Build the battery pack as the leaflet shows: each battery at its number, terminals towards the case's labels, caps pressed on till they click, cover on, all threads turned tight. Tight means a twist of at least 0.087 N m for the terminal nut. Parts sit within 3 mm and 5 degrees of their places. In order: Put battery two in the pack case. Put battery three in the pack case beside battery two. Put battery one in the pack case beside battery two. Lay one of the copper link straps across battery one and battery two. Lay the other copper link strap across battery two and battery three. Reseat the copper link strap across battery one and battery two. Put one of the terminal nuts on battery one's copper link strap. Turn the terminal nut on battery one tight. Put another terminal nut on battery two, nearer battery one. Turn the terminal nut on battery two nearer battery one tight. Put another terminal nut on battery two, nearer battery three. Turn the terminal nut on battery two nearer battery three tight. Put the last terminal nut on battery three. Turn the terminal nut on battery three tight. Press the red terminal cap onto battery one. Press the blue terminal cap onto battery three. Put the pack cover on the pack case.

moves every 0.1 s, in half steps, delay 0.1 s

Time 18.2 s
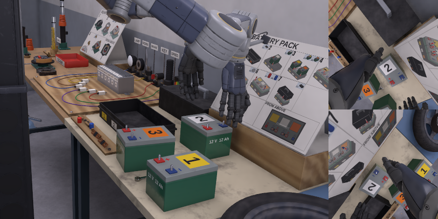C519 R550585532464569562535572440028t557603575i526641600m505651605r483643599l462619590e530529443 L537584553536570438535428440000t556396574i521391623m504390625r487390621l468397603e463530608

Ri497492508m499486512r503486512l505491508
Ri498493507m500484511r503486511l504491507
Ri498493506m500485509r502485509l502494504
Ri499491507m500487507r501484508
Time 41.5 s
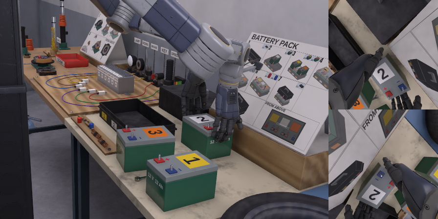C519 R548605536464570562534572439001t556603575i522618618m504620621r487617618l467605602e526537451 L541605550534570437534429439000t556396574i521383619m504381621r487384618l467395602e465538599

R469488541r500482506 L516484452
R469486541 L516480452
R469484541 L514478454r501518506
R467480541 L512476453480502487500
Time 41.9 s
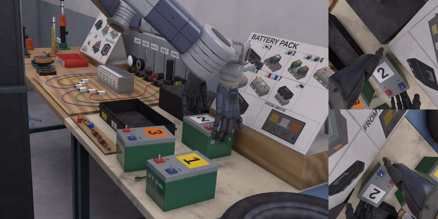C519 R549604537464569563533573440003t556603575i522620617m504623620r487619617l468605602e526537450 L542604549534569437534428440002t556396574i522381618m504378620r487381617l467395602e465538600

Rl500499501 L511476455r501518506
hold
Rl499497502 L509478455r501518506l501501501
hold
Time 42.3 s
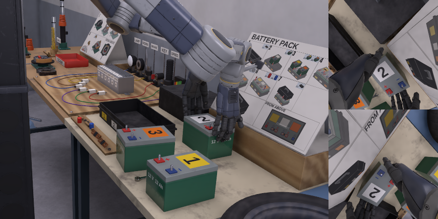C519 R549604537463568564533573441005t556603575i523621617m505624620r487620616l468605601e525538449 L542604549535568435532426440004t556396574i522379617m505376620r488380616l467395601e463538600

Rl499496502 Lr501518506l501502501
R465482539 L510478453l500502501
R465480539l500496502 L512474453r501517506l499501501
R465476541r499480507l500497502 L512470453l498500500
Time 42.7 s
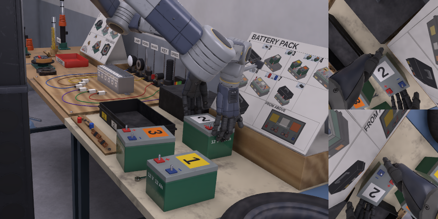C519 R549603537463568564533574441005t556603575i523621617m505625620r487620616l467605602e525538449 L542603549535568435532426441004t556396574i523379617m505376620r488380616l468396602e463538600

R467472541517500507500l501495503 L512468453l498499499
R467468541l502495503 L510466453
R467468541r499480507l502494503 L510464453l499502501
R467472541r499481507l502495503 L510468453r501517507l500504503
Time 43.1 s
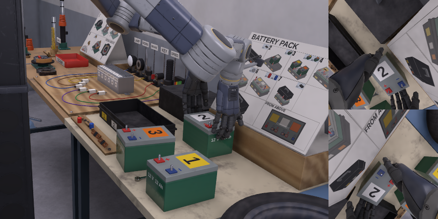C519 R548601537463567564533574441005t556603575i523622616m505625620r487621616l468605602e525537448 L542601549535568435532426440005t556396574i523378616m505375619r489379616l467394601e463538601

Rr499482507l501496502 Ll501505503
Ll502505503
Rl500495503 Ll503505503
R467480541r499482507l499495503 Ll503505503
R467472541 L509468455l502506503e511496496
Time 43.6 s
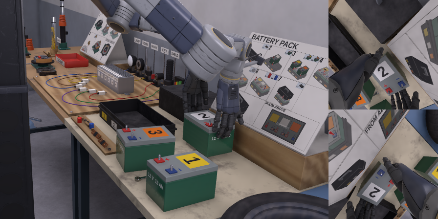C519 R549601537463567564533574441005t556603575i523622616m505625620r487621616l468605602e525537448 L542600549535568435532426441005t556396574i523378616m505375619r489379616l468395601e463537601

R465460541r500483507l499493504 L509456455
R465450541l499494503 L511446455r501517506l501506503
R467444539l500494503e511488510 L512442453l500505503
R467440539 L509438455l499505503
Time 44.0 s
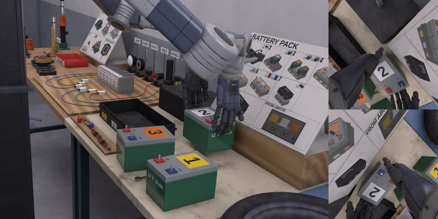C519 R548597537463567564533574441006t556603575i523622616m505626619r487621616l467605602e526536448 L542596549535568435532426440005t556396574i523378616m506375619r489379616l468395601e464536602

R465440541 L507438455485502491500l498506503
R458444544515506507500l501499501 L501442460485508491500l498507504
R447448548515514507500l500502499 L493446466483514491500
R496504497500498500500l500502499 L496504497500498500500l499506503
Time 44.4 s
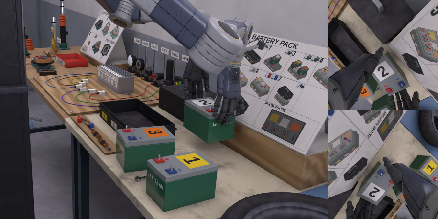C519 R548588537464567565532574441006t556603575i523622616m505626620r488621616l468605602e528533447 L541588549533568435530427439005t556396574i523378616m505375619r489379616l467395602e464533604

Rl500501499 Ll501505503
Ri501488505m501484504 Lm500517504l502500500
Rm500495501r500496501 Lm500505501r500504501l501494497
Lr500502501l500494497
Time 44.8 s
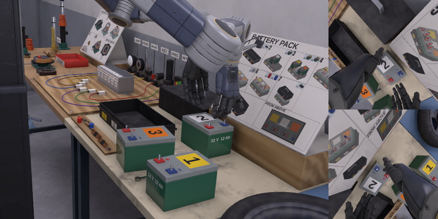C519 R547589537464568564534573440000t556603575i524605625m506603626r487605623l468605602e528533448 L541588549533569435531427439000t556396574i522398626m505398626r490395622l468402605e465533604

hold
Ll500497498
hold
hold
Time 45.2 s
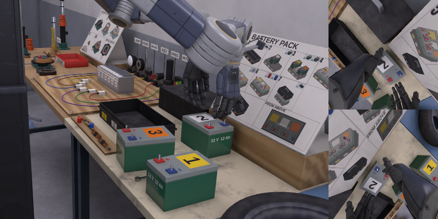C519 R547589537464568564533574441000t556604575i524601626m506602626r487603623l469604603e528533447 L541589549534568435531427440000t556396574i522399626m505398626r490397623l468397603e465533604

hold
Lm500501501r498503501
Li499494498m500495500r498496499
Li499493497m499493499r498494498
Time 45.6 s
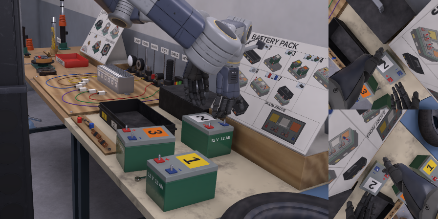C519 R547589537464567564533574441000t556604575i524601626m506602626r487603623l469604603e528533447 L541589549534568435531427440000t556396574i522399626m505398626r489398623l468399604e465533604

Li499493497r499493498
Lm500496499r499496499
hold
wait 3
Ri498505498m499503500r500501499l499501499 Ll499497498
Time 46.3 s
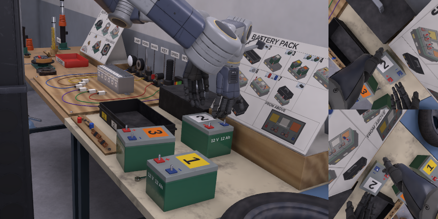C519 R547589537464567564533574441000t556604575i524601626m506602626r487603623l469604602e528533447 L541589549534568435531427440000t556396574i521396625m504391625r487391621l468398604e465533604

Ri497507498m499506499r500504498
Ri498507497m499507499r500506498
Ri499506498m499505499
hold
hold
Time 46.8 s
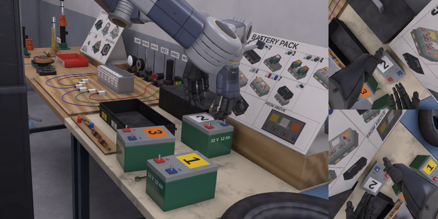C519 R547589537464567564533574441000t556604575i522607623m504609625r487609621l469602604e528533447 L541589549534568435531427440000t556396574i521396625m504391625r487391621l468398604e465533604

hold
Rl498503498
hold
hold
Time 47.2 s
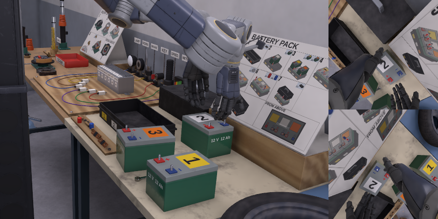C519 R547589537464567564533574441000t556603575i522609623m504610625r487609621l468603603e528533447 L541589549534568435531427440000t556396574i521396625m504391625r487391621l468398603e465533604

R510496489498498498500 L490496514502496500500
R521494483496494497500 L483494530502492500500
R521500483 L480496537502492500500
R516510486498496498500l500501499 L480500537502492500500
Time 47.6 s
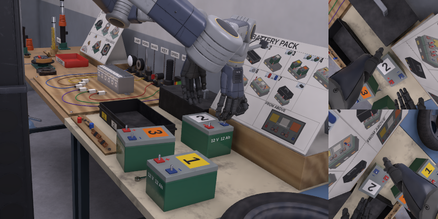C519 R551588535463569562535573441000t556603575i522609623m504610625r487609621l467604603e529532447 L539588553536569437534427440000t556396574i521396625m504391625r487391621l468397603e462534605

R507522493 L488514522502494500500e489500508
R500528500 L497526506
R495530503 L501532496
R496530501e499504508 L501534494
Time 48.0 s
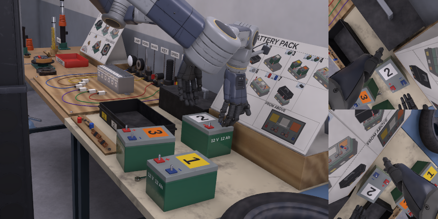C519 R552593534463569562536572441000t556603575i522609623m504610625r487609621l468601604e528533447 L538592558538569439536428441000t556396574i521396625m504390625r487391621l468397603e459535607

R495530503 L501534494
R495528503 L499532496
R493526503 L499530496
R495524503 L501526496
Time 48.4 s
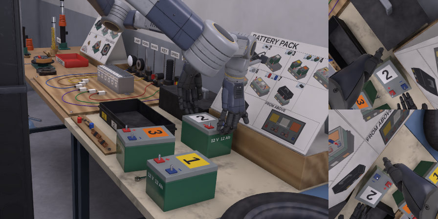C519 R552600535462569562536572441000t556603575i522609623m504610625r487609621l468601604e527535449 L538600556538569439536428441000t556396574i521396625m504390625r487391621l468397603e459537605

R495522503 L501522496
R495516503 L501520494
R498508502 L499512496
R498502500
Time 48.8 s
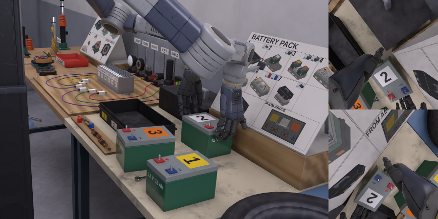C519 R551605535463569561536572441000t556603575i522609623m504610625r487609621l468601604e526537450 L539605555538569439536428441000t556396574i521396625m504390625r487391621l468396603e459539602

hold
hold
hold
R493498507 L503498494500500502500
R488498512 L506498487498500502500e517492495
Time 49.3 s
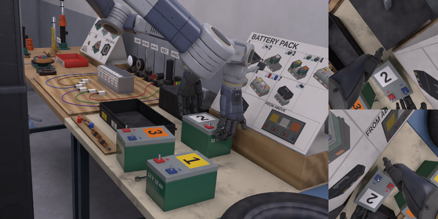C519 R551605535463569562536572441000t556603575i522609623m504610625r487609621l468601604e526537450 L539605555538569439536428441000t556396574i521396625m504390625r487391621l468396603e459540602

R488498514502500502500 L507496483496502499500i501495498
R485496516506500503500 L507494481494502497500i501493497
R483494519508500503500m500495501 L508494477495500495500i502493497m499502500
R480494523507498505500i499494502m500491502 L508492475493500495500i502494497m499507501r500501500
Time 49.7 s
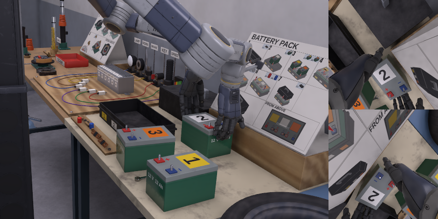C519 R550604537463569562536572441000t556603575i522613621m504615624r487612620l468602604e526537452 L540604554537569438536428441000t556396574i521388621m504386624r487389620l468396602e461538602

R477496527507498505500i499489504m500485503r500495501 L508494473491502494500i502498499m499513503r500504501
R475496526510500504500i499484506m500483504r500490503 L506494475i502505502m499517504r500510503
R472496522510506504500i499488505m500483504r500486504 L504496474491508494500r501515505
R467496517511512506500r500483505e491510492 L505496472491516492500r501516505
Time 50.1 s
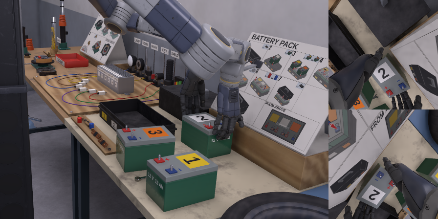C519 R549604538464569562536572441000t556604575i521615620m504617622r487614619l468602604e526537452 L541604552536569437535428441000t556396574i522383619m504381622r487385618l468395602e462539601

R461494514511518506500 L503494470491520492500
R458494511511522508500r498483505 L503494468489522494500
R456494511511524508500r497483505 L501496468489524494500
R458494511511524508500 L502496466489524494500
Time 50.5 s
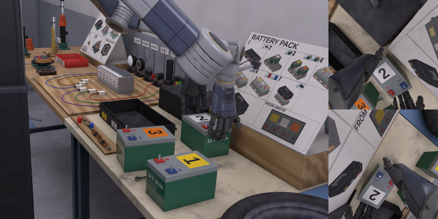C519 R547604537473569567528572437000t556604575i522614621m505617622r488614619l468602603e524539448 L540604552526569433527428436000t556396574i521384619m503383622r487387619l468395602e463538601

R459494514511524508500r496483505 L502496464489524494500e511496494
R463494514509524506500r497483505 L500496464487524494500e511496494
R461494514509524506500 L500496462487524494500r501513504
R461494514511526506500 L498496461487524496500
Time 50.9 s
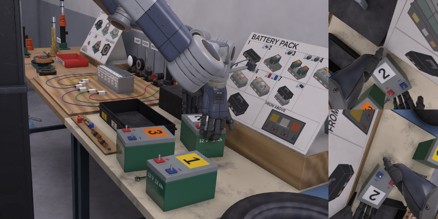C519 R543604534485569571517572433000t556604575i522614621m504617623r487614619l468602603e520543444 L539604551514569429515428432000t556396574i521384620m503383622r487387619l468395602e465536601

R463494514511526506500 L497496459487524496500
R464492512511524506500r498483505e481518495 L497498459487524496500
R465494515511524506500 L495498459487524496500
R467494515512526504500e464530500 L495498459488524498500
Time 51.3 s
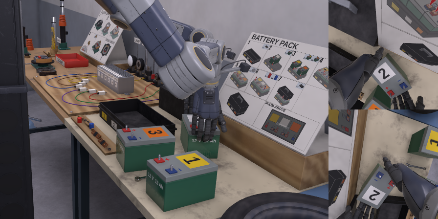C519 R540604532497569572505572431000t556604575i522614621m504616623r487613619l468602603e515546442 L538604549502569428504428431000t556396574i521384620m503383622r486387619l468395602e467534601

R467492515512524504500i499489504m499483503e450540506 L495498457486526498500
R469492515512524504500r499483505e443542511 L493500456486526498500
R473494516512526502500e443538515 L493500458486524500500
R477492516512526502500e444536517 L495500459486524500500
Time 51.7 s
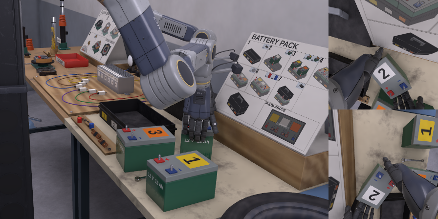C519 R536604531509569572494572431000t556604575i522614621m504616623r487612620l468603603e506553441 L538604548490570429492428431000t555396574i521384620m503383622r486387619l468395602e470533599

R483492517512526502500r499483504e448532522 L497500459486524500500
R487494518512524500500i499489504m500484503e454526523 L499500459486524500500
R493492519511522498500e458522523 L496500461486520500500
R495492519510518500500e459520526 L494500463486516502500
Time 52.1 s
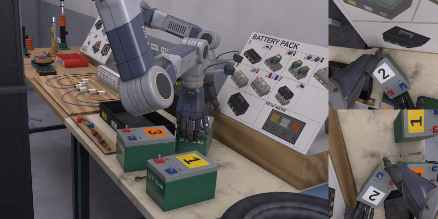C519 R534604530521569570482573434000t556604575i521613621m504615623r487612620l468603603e496559444 L538604547478570432481428433000t555396574i521384620m502383622r486387620l468395602e474531597

Ri499489504m500483503e468514519 L494502465486510502500
R497494520i499488504
R496494513509504497500e484506510 L492502474490502500500
R495498507506504499500r499484504e478508509 L495504483492502501500
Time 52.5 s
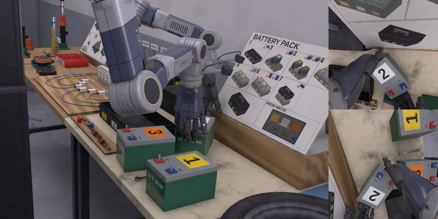C519 R533604530524569568478572434000t556604575i522612622m505614623r487611620l468603603e490562448 L538604547475570433478428434000t555396574i521385620m502384622r486388620l468395602e475531596

R493500503506502501500i499489504r499485504e480508509 L498504489492502499500
R494498501504502503500m500486502r499487504e483506507 L499502494492502499500
R492498497r498491504e481506507 L502500500494500499500m501512502
R491498494502502500500r498496502e479506505 L503498505496500499500i501499500m500511502r501506501
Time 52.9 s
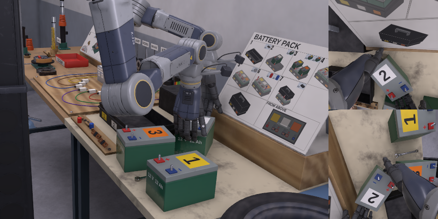C519 R532605528524570567477571434000t556604575i522605624m505606625r487604622l467603603e485563450 L539605548475570433477429434000t556396574i522390622m502390624r486394622l468395602e475531596

R493496493m499494501r499503500e483504505 L503496507i500499499r501503500
R495496493m499494501r500511496 L503496507t500499498i501500500m500506501r500501500
Rr501511496 L503496505m501504501r500499500
Rr501505498 Lm501502500r500503501
